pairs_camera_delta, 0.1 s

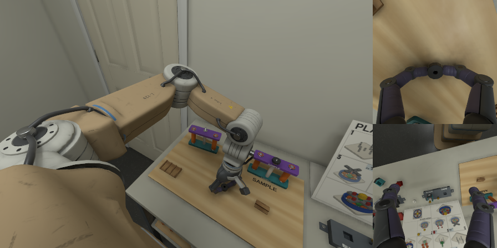R 388 219 111, 0 78 62, -67 -46 58, 126, tips 0 -74 146, 0 74 147. L 143 246 556, 0 78 63, -92 24 -30, 20, tips 0 19 129, 0 -17 128. Base. Head 48 39. Camera 549, 0 -78 -63

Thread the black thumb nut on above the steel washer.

R: position x=+0 y=+0 z=+0 | L: position x=+0 y=-3 z=-3 grip=-15 thumb thumb_x=+0 thumb_y=-23 thumb_z=-16 index index_x=+0 index_y=+33 index_z=-24 | base forward=+0 left=+0 turn_left=+0.0
